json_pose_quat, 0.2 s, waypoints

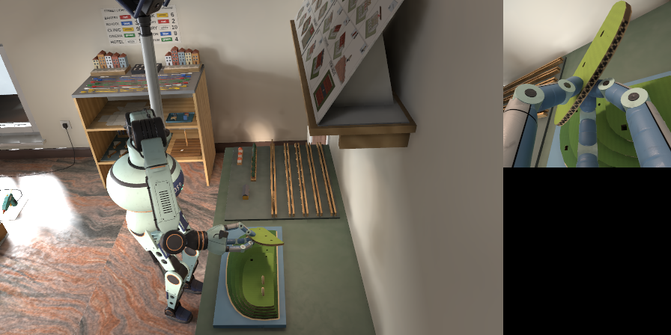R 559 -346 996, 81 52 -26, 2 -47 -88, 1, tips 0 -13 146, 5 4 146, -5 4 146. Base. Camera 879 -1192 1909, -27 77 -57, 95 30 -6
{"arm": {"position": [0.559, -0.346, 0.996], "rotation": [0.461, -0.760, 0.226, -0.399], "gripper": 0.001, "thumb": [0.000, -0.013, 0.146], "index": [0.005, 0.004, 0.146], "middle": [-0.005, 0.004, 0.146]}, "base": [0.000, 0.000, 0.000]}

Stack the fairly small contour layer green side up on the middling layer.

{"arm": {"position": [0.563, -0.375, 0.988], "rotation": [0.478, -0.719, 0.292, -0.412], "gripper": 0.032, "thumb": [0.000, 0.014, 0.129], "index": [-0.024, -0.014, 0.117], "middle": [0.026, -0.015, 0.116]}}
